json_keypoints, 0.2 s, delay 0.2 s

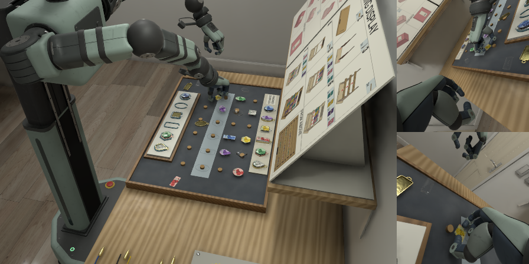R 469 179 18, 1 0 -100, 54 84 1, 11, tips 15 23 90, 14 56 91, 6 37 55, -8 35 49. L 408 376 83, 0 1 -100, -92 38 0, 7, tips 15 -25 91, 15 -54 92, 5 -36 63, -8 -34 55. Base. Camera 705 -895 805, -21 73 -65, 97 26 -3
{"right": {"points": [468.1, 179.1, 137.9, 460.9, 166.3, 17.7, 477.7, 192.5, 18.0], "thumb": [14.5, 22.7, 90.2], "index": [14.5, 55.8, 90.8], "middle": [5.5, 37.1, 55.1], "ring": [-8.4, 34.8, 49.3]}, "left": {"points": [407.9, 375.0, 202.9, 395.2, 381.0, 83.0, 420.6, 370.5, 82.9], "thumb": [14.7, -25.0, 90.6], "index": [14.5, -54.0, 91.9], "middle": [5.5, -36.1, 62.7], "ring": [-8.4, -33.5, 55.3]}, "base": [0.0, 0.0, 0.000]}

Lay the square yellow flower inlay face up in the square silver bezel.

{"right": {"points": [467.8, 178.3, 145.7, 463.7, 170.2, 25.6, 474.5, 187.0, 25.8], "thumb": [14.3, 25.4, 89.1], "index": [14.6, 52.8, 89.7], "middle": [5.5, 37.1, 55.0], "ring": [-8.3, 34.1, 49.8]}, "left": {"points": [407.9, 374.8, 203.1, 395.1, 380.8, 83.1, 420.7, 370.3, 83.1], "thumb": [14.3, -24.5, 91.0], "index": [14.4, -54.0, 91.9], "middle": [5.5, -36.2, 62.8], "ring": [-8.4, -33.5, 55.4]}, "base": [-0.1, 0.0, 0.000]}
